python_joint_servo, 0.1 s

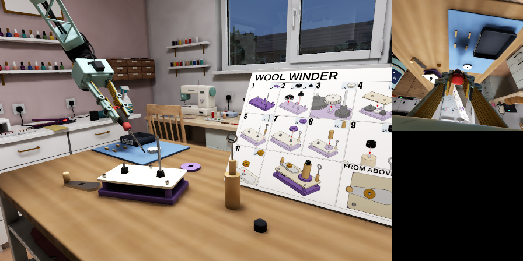R joints -36 65 54 -30 96 -38, 831 377 142, -12 -70 -71, 99 -17 0, 31. Torso joints 160. Base. Camera 208 -296 270, 84 49 -22, 50 -87 -4
arm.servo_j([-0.629, 1.137, 0.941, -0.516, 1.671, -0.660])
arm.gripper.move(0.031)
torso.move(0.160)
base.move(0.000, 0.000, 0.000)

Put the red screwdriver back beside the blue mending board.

arm.servo_j([-0.631, 1.149, 0.938, -0.515, 1.665, -0.654])
arm.gripper.move(0.000)
